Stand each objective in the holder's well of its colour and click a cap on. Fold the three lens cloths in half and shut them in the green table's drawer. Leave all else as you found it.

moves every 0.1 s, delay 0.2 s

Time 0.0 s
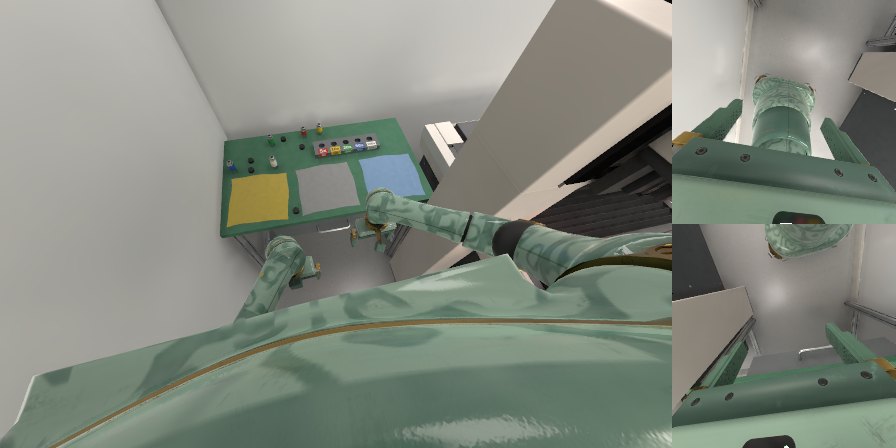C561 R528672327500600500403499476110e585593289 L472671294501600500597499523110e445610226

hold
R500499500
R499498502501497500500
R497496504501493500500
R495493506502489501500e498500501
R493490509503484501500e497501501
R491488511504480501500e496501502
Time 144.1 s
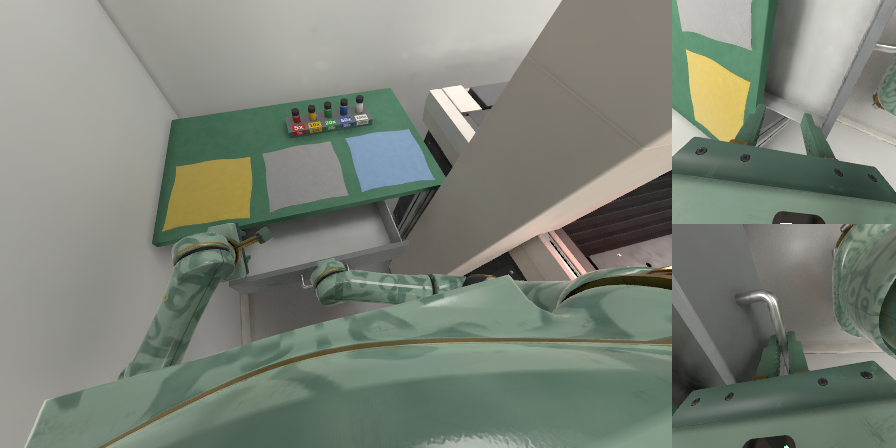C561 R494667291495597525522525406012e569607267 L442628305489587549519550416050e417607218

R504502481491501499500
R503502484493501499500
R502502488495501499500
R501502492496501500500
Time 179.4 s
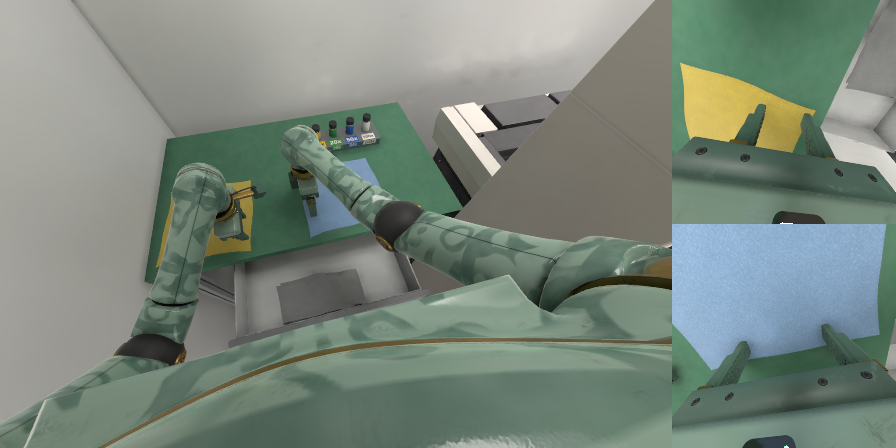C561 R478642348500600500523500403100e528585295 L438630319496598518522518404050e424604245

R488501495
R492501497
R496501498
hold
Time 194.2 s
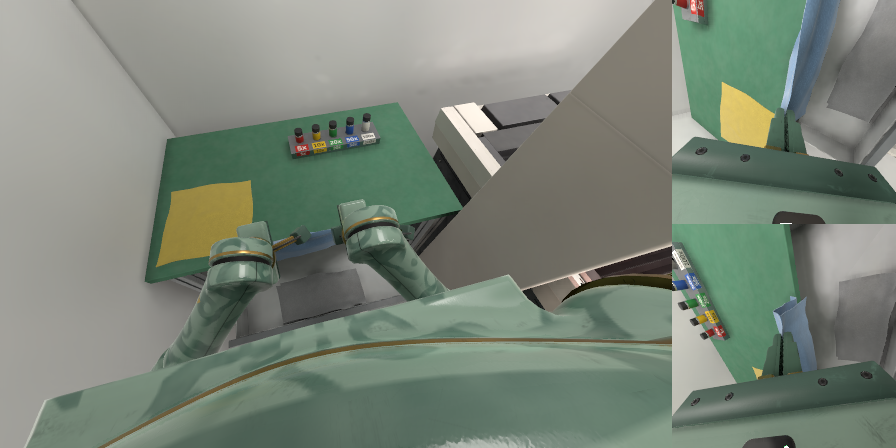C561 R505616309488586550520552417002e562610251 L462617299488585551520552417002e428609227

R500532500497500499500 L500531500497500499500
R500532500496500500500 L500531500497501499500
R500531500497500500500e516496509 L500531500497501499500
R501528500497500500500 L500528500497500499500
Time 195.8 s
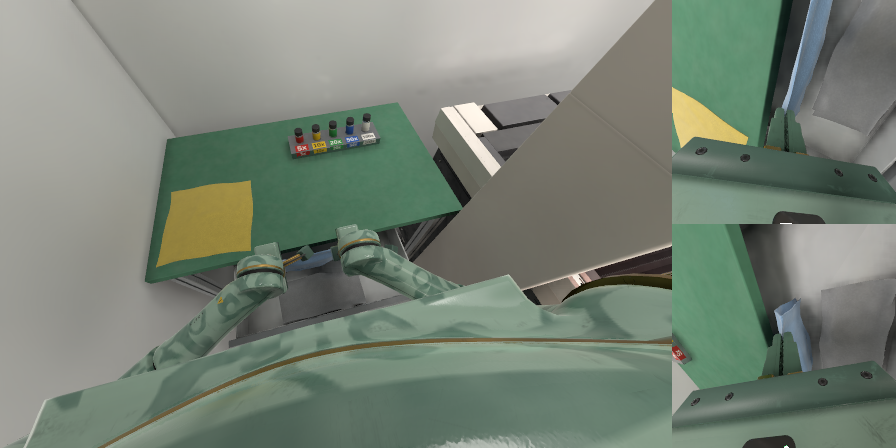C561 R505643309490590542521544412002e575608255 L461643299490590543521545413002e415606226

R501509498 L501509497498500499500
R501512496498500499500 L501512495497500499500
R502513492496500499500 L501513492495500499500
R502512489495500499500 L502512489495500499500e499500500
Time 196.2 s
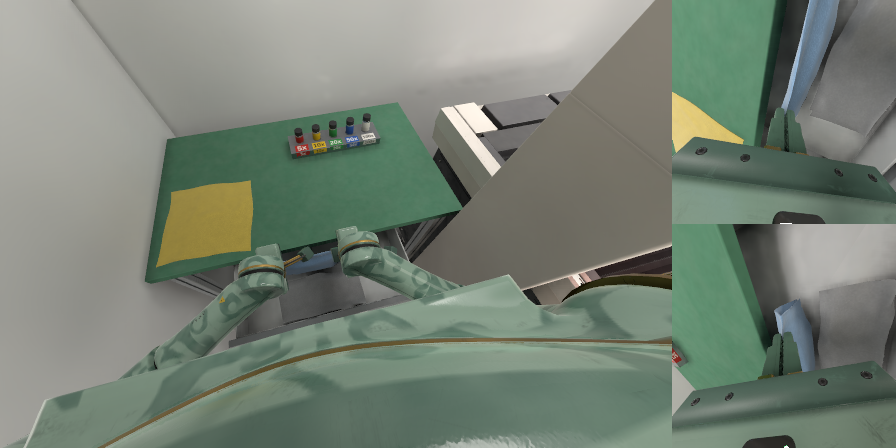C561 R505646308490590541521543412002e575608255 L462646298491591541521542412002e415606226

R503510487494500498500 L504510486494500499500
R504508484494500498500 L504508485493500499500
R504507483493500498500 L504507484493500498500
R504507483493500498500 L504507483493500498500
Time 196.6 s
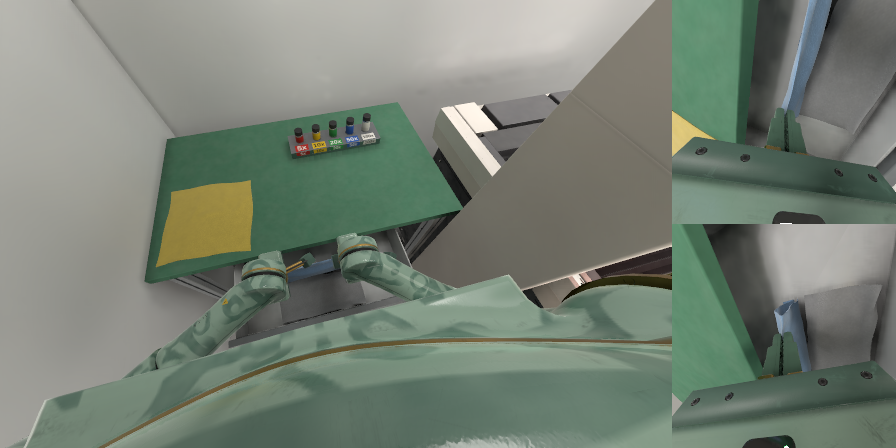C561 R506651304492594534522535409002e575608253 L463650293492594534522535409002e415606225

R504508484493500498500 L504508483493500498500
R504509484493500498500 L504509484493500498500
R504510485493500499500 L504510484493500499500
R504510485493500499500 L504510484493500499500
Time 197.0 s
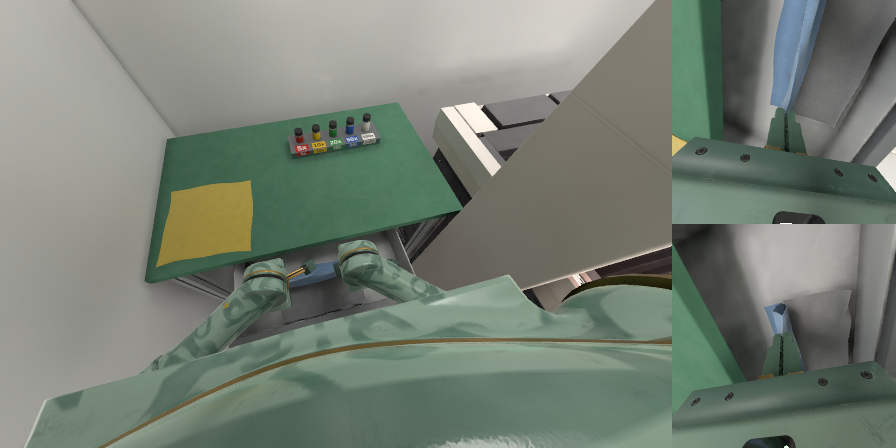C561 R508654297494597525523526406002e575608250 L464654287494597525523525406002e416606222

R504511484493500498500 L504511485493500498500
R504511484493500498500 L503511485493500498500
R504511485494500498500 L503511485494500498500
R504512485494500498500 L504512485494500498500
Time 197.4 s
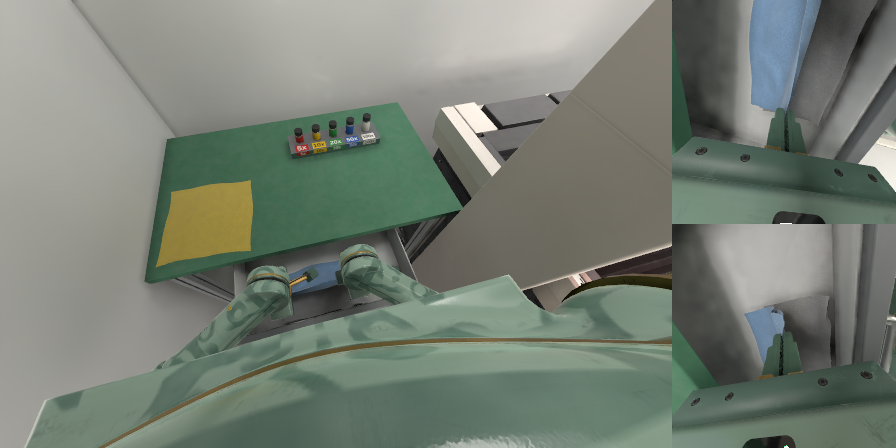C561 R509658290496599515523516404002e575609247 L466658280496599515523515404002e417607220

R504513484493500498500 L504513485494500499500
R504513485493500499500 L504513485494500499500
R504512487494500499500 L503512486494500499500
R503510489496500499500 L503510488495500498500
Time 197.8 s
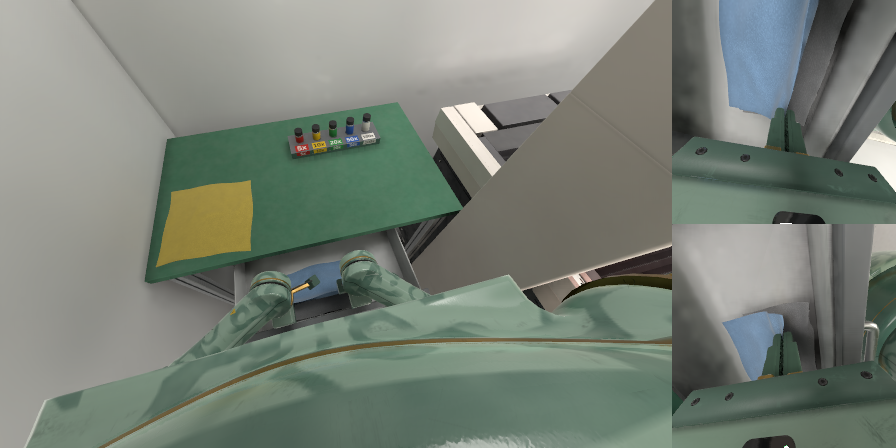C561 R511663285499600508523508403002e574609245 L467663275498600507523508403002e418607218

R502507492497500499500 L502507492497500499500
R501504495 L501504495498500499500
hold
L500500499
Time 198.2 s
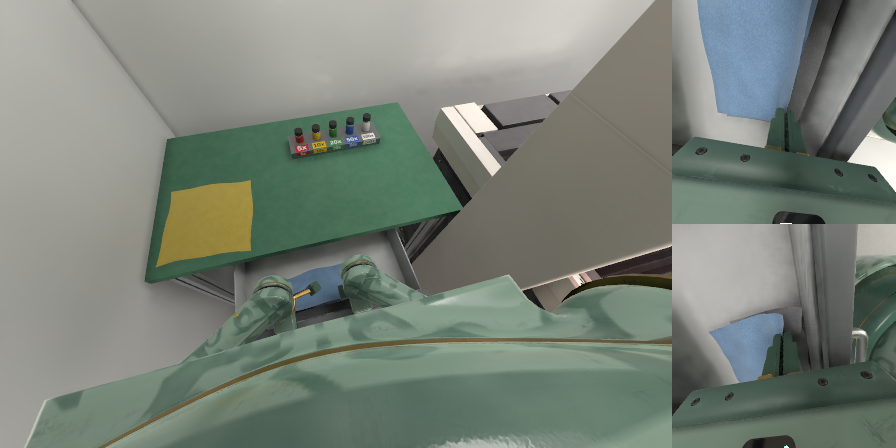C561 R512668280500600501524501403002e575609244 L468667270500600500523500403002e419607217

hold
hold
R500500499500500500512 L500499500500500500512
hold
hold
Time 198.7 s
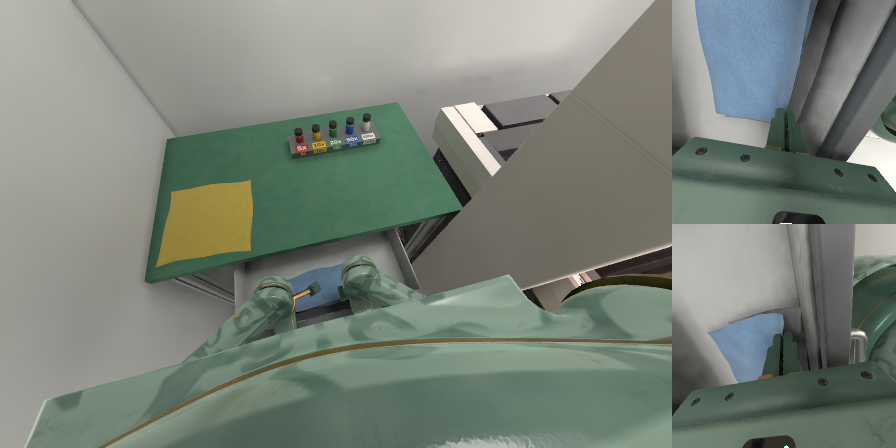C561 R512668280500600501524501403002e575609243 L468668269500600500523500403002e419607217

L500500500
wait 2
R500498500 L500499500
R500494500 L500495500
R500489500 L500489500
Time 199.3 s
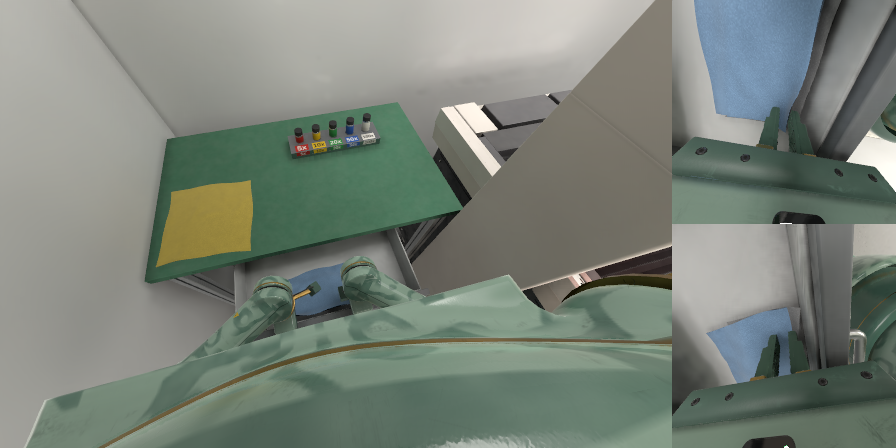C561 R512668279500600500524500403014e575609243 L468668269501600500523500403014e419607217

R500480501e498500498 L500480500500500501500
R500472502499501500500 L500472501
R499466504 L499466504
R497464508501500500500 L498464509501500500500
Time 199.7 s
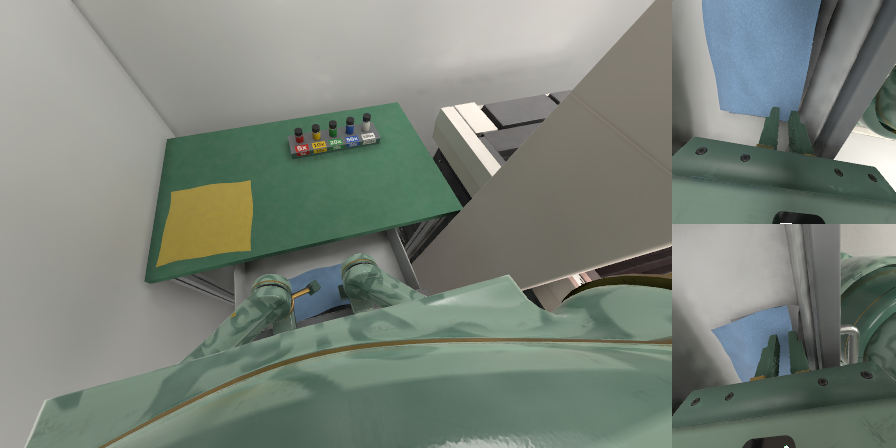C561 R512663280500600501524501403014e574609242 L468663269500600500523500403014e419607216

R495466517505500501500 L496466517505500501500
R493469525508500502500 L494469525509500503500
R492472531510500502500 L493472531510500504500
R492474533511500502500 L492474533510500503500
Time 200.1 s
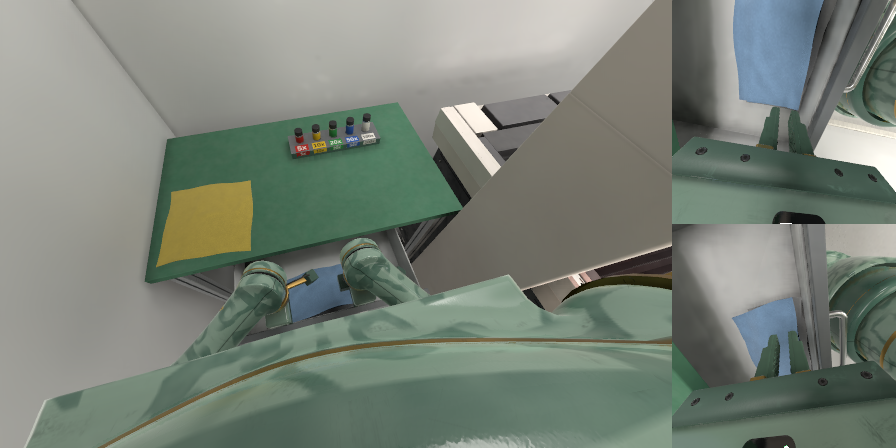C561 R511649284499600503523503403014e569609240 L467649273500600503523503403014e422608217

R492477530510500502500 L493477530510500502500
R494480525509500502500 L493481525509500502500
R496486518506500501500 L495486518506500502500
R498492511504500501500 L497491511503500501500
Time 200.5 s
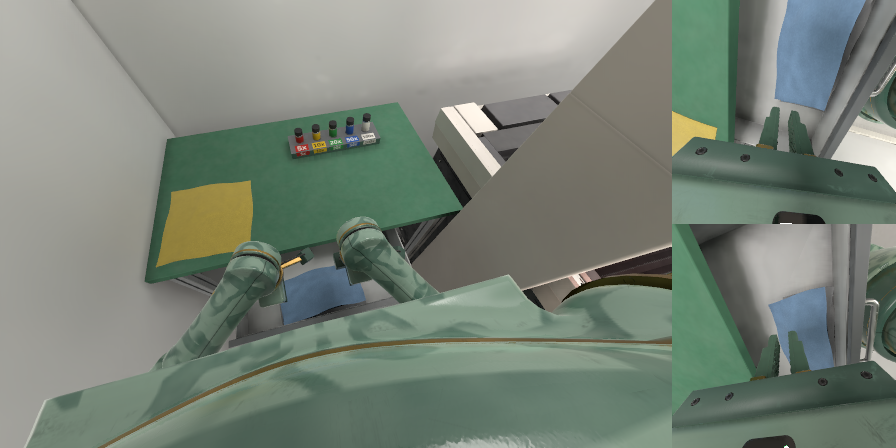C561 R508638296496598517523518404014e564610246 L464638286496598518523518404014e423608224

R499496505
R499498501 L500499501501500500500
hold
hold
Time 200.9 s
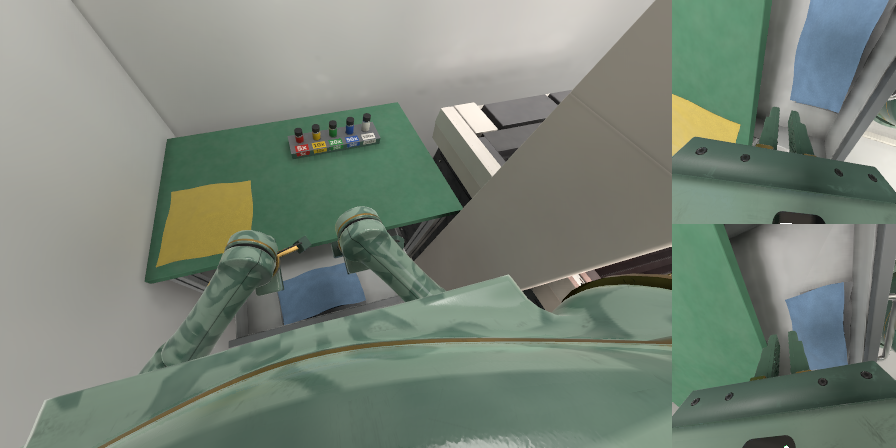C561 R507634302494597523522524405014e563610249 L463634292494597523522524405014e423608227

hold
L497500505500500501500
L488501517499499503500
L476501533498499505500e503498521
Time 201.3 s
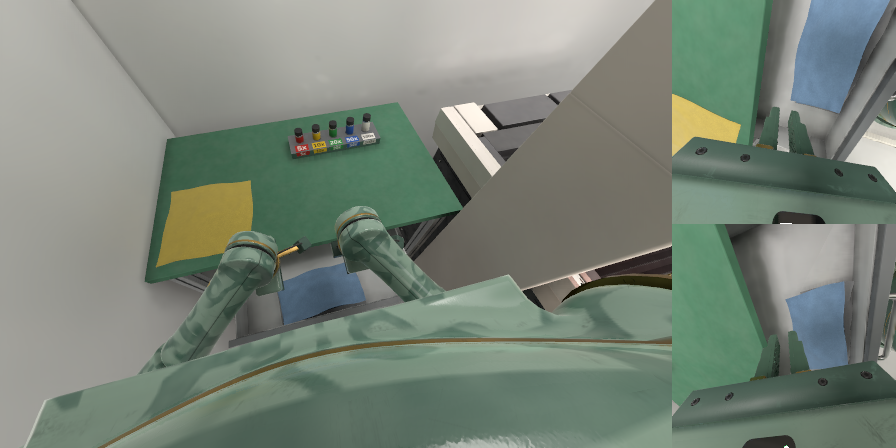C561 R507634302494597523522524406014e563610249 L463634292494597524522524406014e423608227

L464500546497498507500e506496529
L456499552496498506500e507493535
L451496554494498504500e507489540
L451494552493499501500e508486542
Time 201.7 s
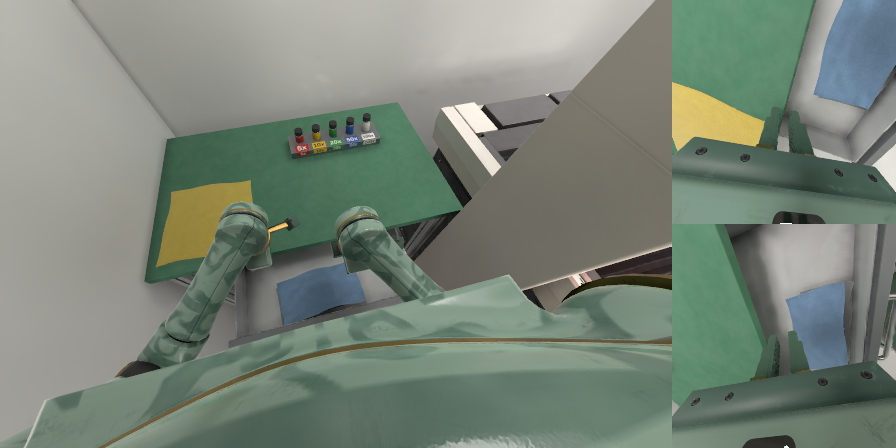C561 R507634302494597523522524406014e563610249 L452634307486597520522523405014e424607235

L456493546492500497500e508483542
L465494537492502494500e508482539
L475494529493503492500e507482534
L484495521494504492500e506484528
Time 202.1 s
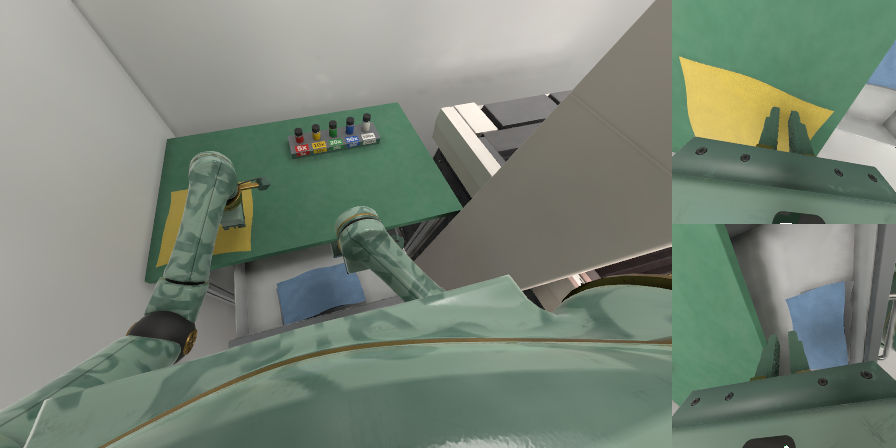C561 R507634302494597523522524406014e563610249 L433633327487599508523511403014e428601252

L492497514496504493500e505487520
L497498508498503495500e503492511
hold
L500499500500500499500
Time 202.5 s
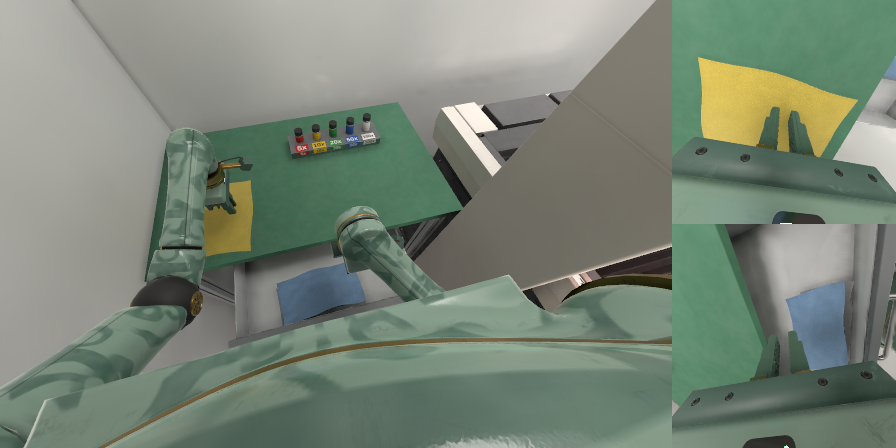C562 R507634302494597523522524406014e563610249 L427631336499600500519500402014e431594264

hold
hold
L500501500500500501540
L500504500500500501540
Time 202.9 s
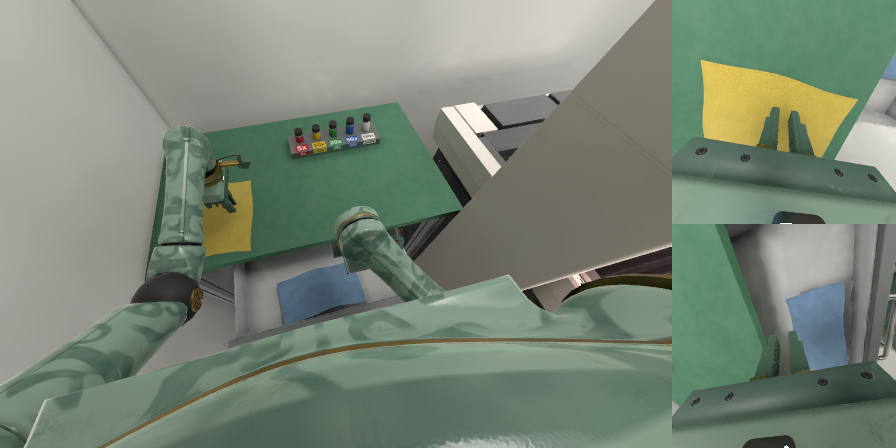C561 R507634302494597523522524406014e563610249 L427631336500600500518500402014e431593266

L500508500500500500540
L500511499500500500540
L500513499500500500528
L500514499
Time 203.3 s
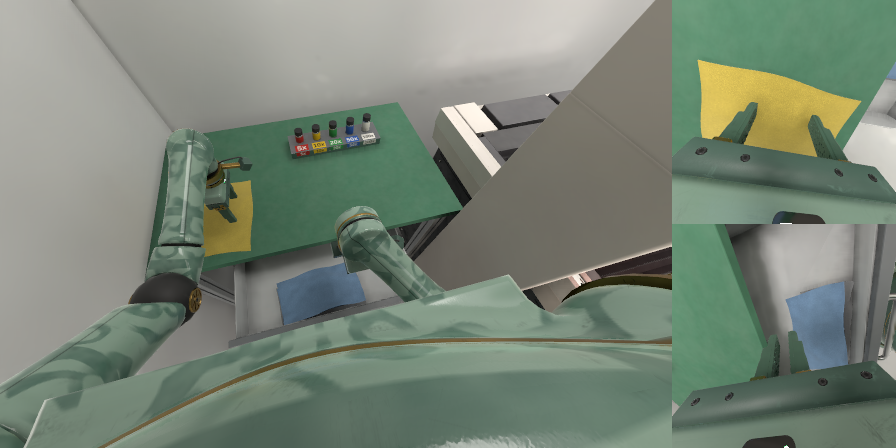C561 R507634302494597523522524406014e563610249 L427634336500600500518500402086e430593265

L500514500
L499512500501500500500
L500508500
L501505499
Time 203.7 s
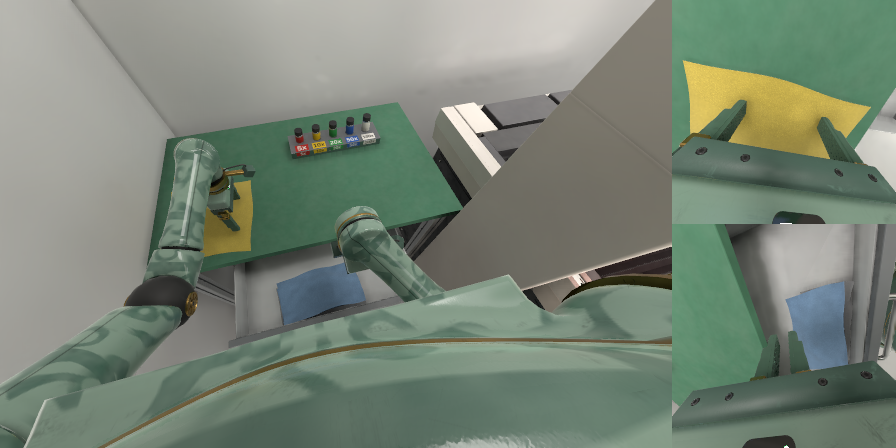C561 R507634302494597523522524406014e563610249 L427639336500600499518500402100e428594264

hold
hold
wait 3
L500500500
L500501500
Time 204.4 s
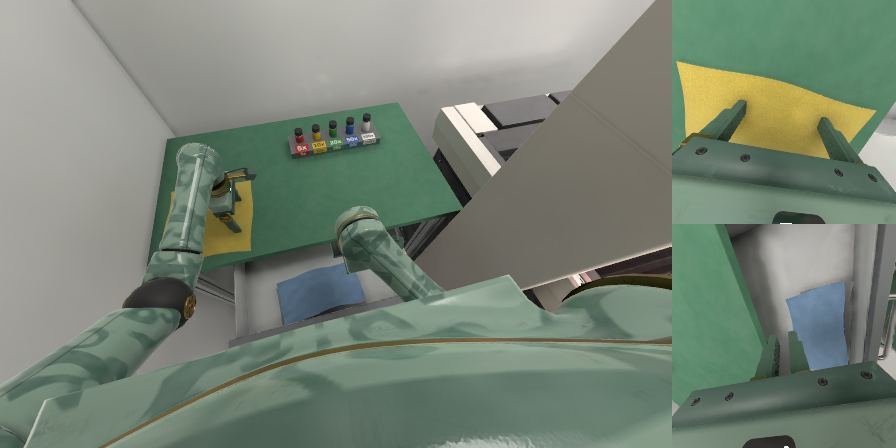C561 R507634302494597523522524406014e563610249 L427641336500600500518500402100e428594264

L500502500
L500502500
L500502500
hold
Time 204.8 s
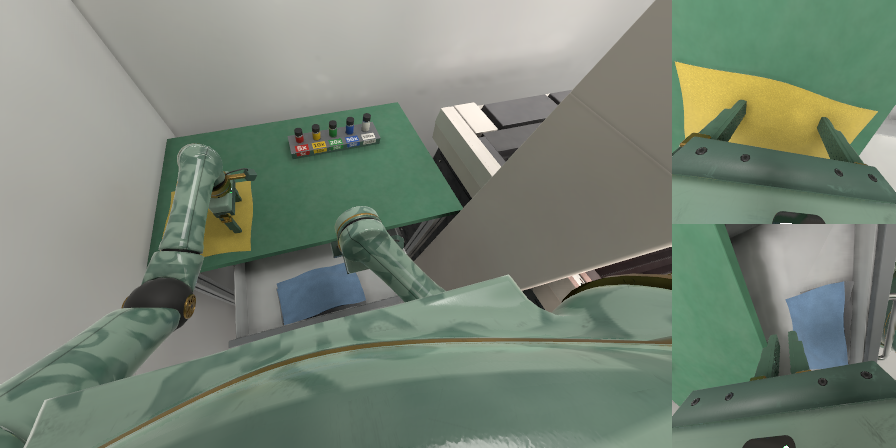C561 R507634302494597523522524406014e563610249 L427642336500600500518500402100e428594264

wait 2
L502502500
L506502501
L513502503
L520502504
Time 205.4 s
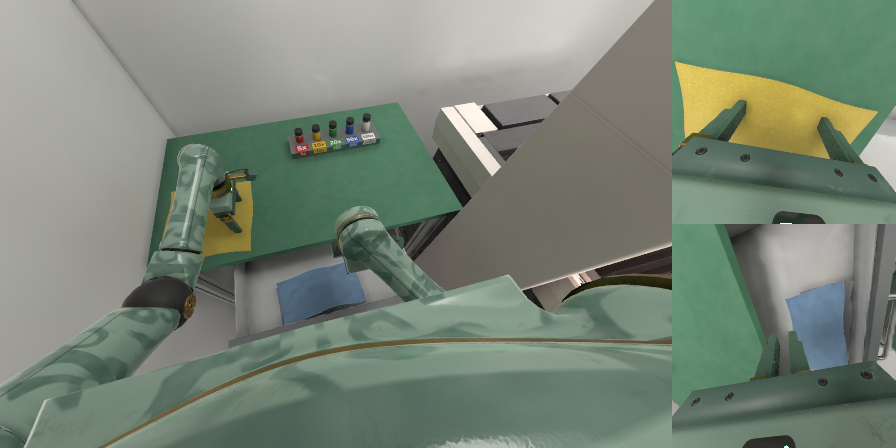C561 R507634302494597523522524406014e563610249 L427642336499600500518500402100e428594264

L525502505
L527502505500499500500
L528502505
L529502505500499499500
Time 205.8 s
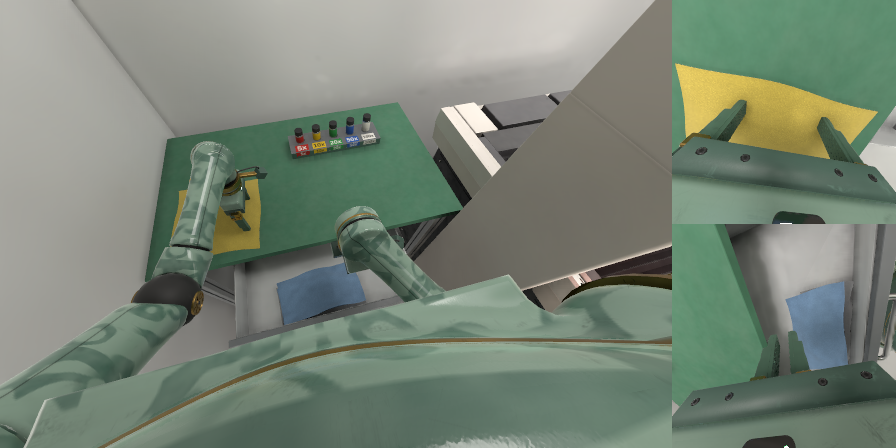C561 R507634302494597523522524406014e563610249 L435642338499600500518500402100e431594265

L529502506
L529502506
L530502506
L529502505500499499500
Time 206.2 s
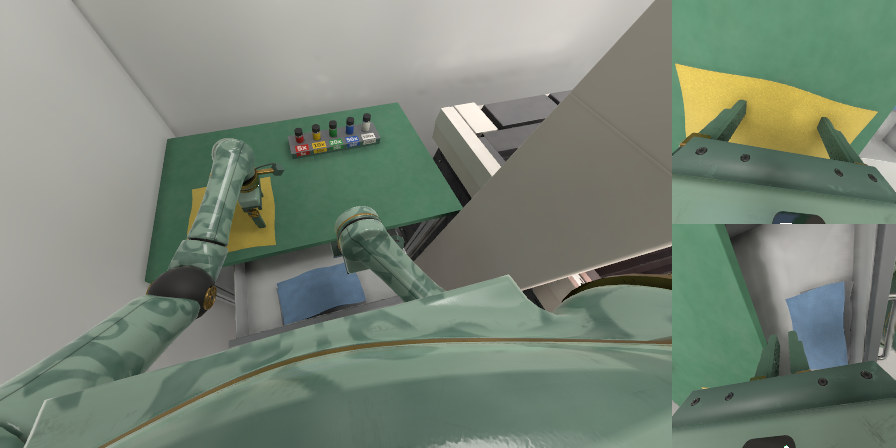C561 R507634302494597523522524406014e563610249 L445642340499600500520500402100e437592268

L529502505
L529502505
L528502505
L529502505500499500500
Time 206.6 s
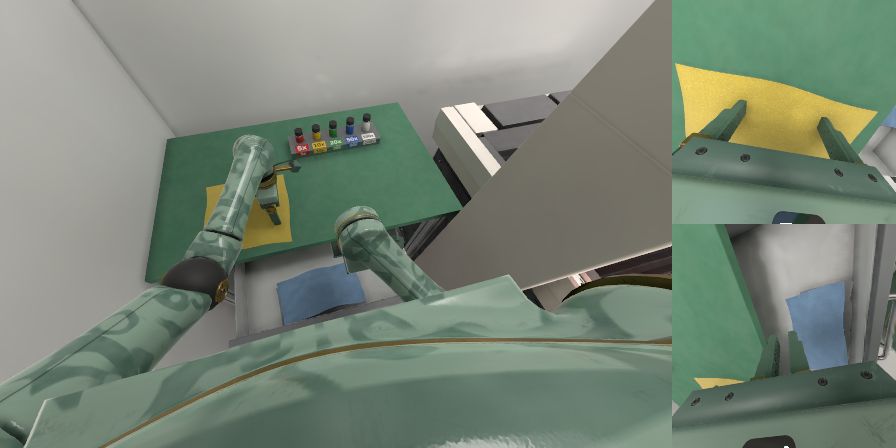C561 R507634302494597523522524406014e563610249 L456642343499600500521500402100e442590271

L529502506
L529501505
L526501505
L522502504500499499500
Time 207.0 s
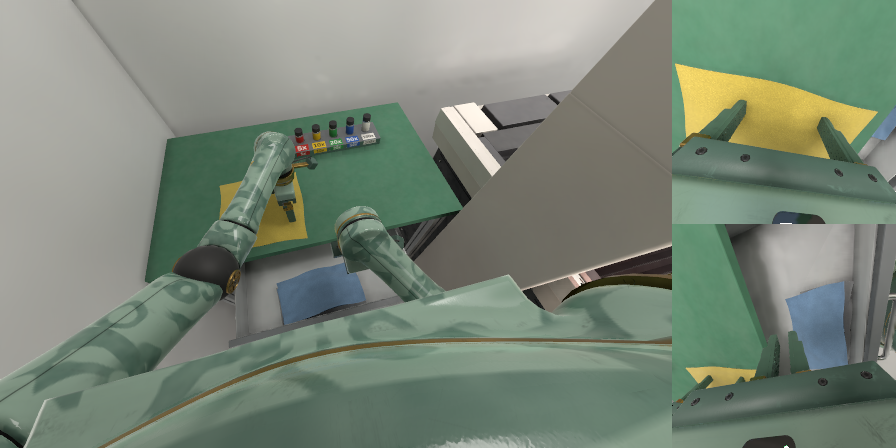C561 R507634302494597523522524406014e563610249 L467642345499600500522500402100e448586275

L516501503
L512501501
hold
hold
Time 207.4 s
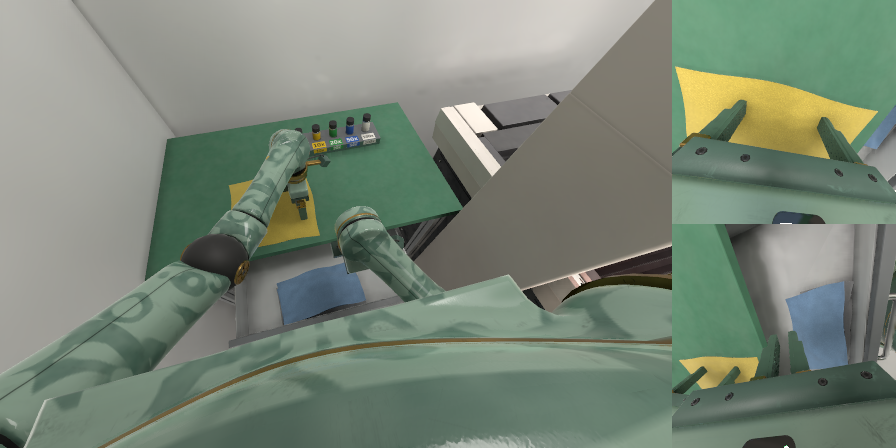C561 R507634302494597523522524406014e563610249 L474642347499600500523500403100e453581278

hold
L500498499500500499490
L498493499500500499490
L494486498500499499490e491505497
L490481497500499499460e488507496
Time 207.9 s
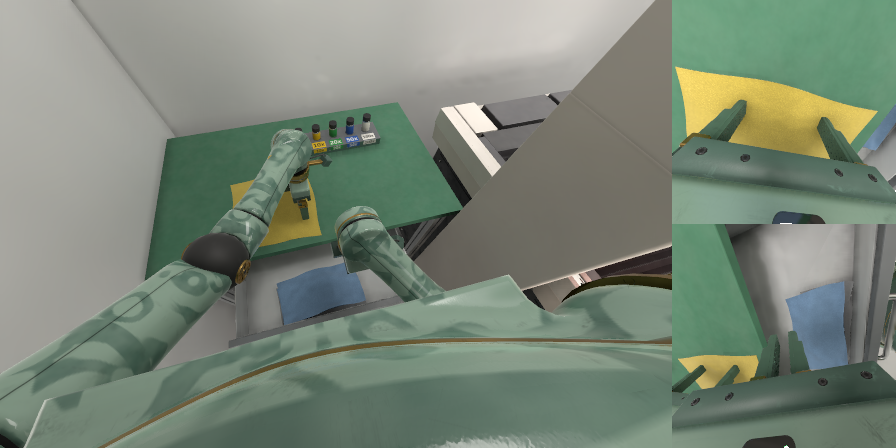C561 R507634302494597523522524406014e563610249 L475642346499600500523500403092e453581278

L483481495
L477485494
L471491492
L467496491
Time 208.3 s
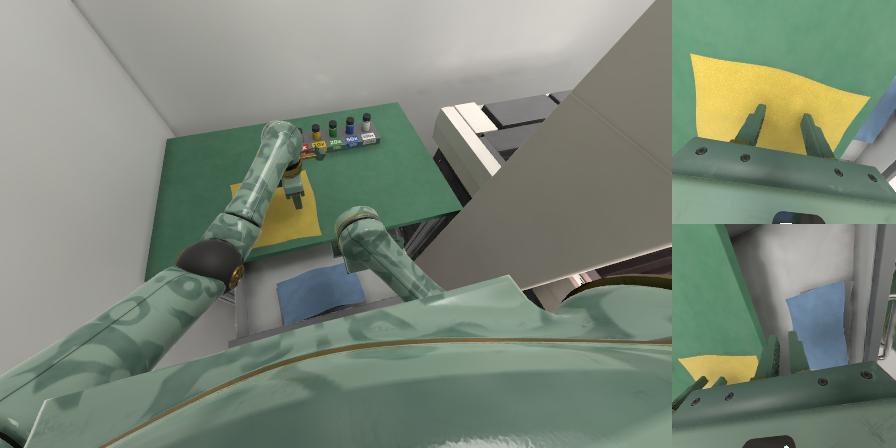C561 R507634302494597523522524406014e563610249 L471635345501600500523500403050e450584276

L465500490
L464501490
L464501491
L465501491
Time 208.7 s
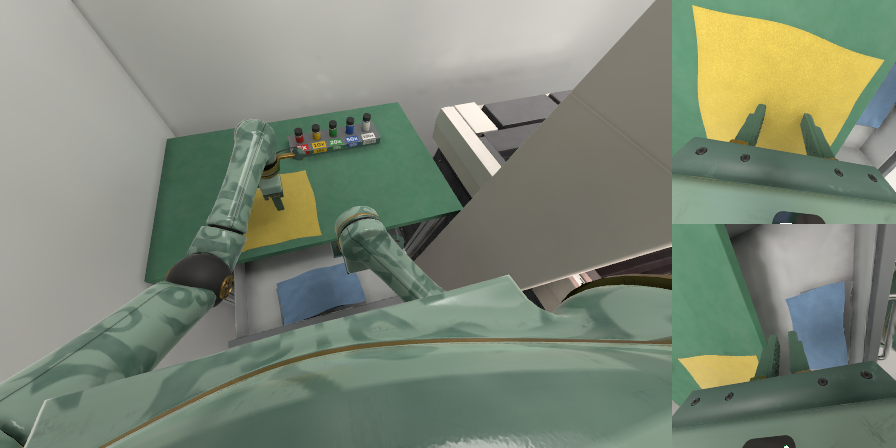C561 R507634302494597523522524406014e563610249 L458633342501600500523500403050e444589271

L465501491
L465501491
L468500492
L473500493
